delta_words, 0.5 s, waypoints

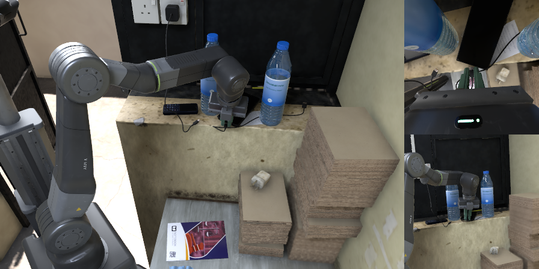R 75 617 804, 1 94 34, 98 6 -17, 10. Camera 1013, 0 64 77, 100 1 0

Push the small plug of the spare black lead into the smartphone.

R left 1 down 18 away 2 tipaway 1 close 10
